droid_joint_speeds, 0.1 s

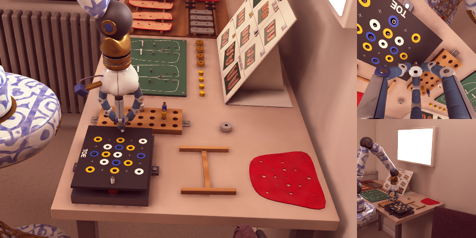R joints 8 11 2 130 5 38 -106, 396 -24 84, 2 6 -100, -10 99 5, 23, tips 0 -21 146, 17 9 146, -17 9 146. Torso joints 532. Base. Camera 513 -882 702, 1 81 -58, 100 1 4

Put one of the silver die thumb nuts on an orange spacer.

[0.00, 0.01, 0.00, 0.04, 0.00, -0.06, -0.01, 0.94, 0.000, 0.000, 0.000, 0.000, 0.000, 0.000, 0.000, 0.000, 0.000, 0.000, 0.000, 0.000, 0.00]
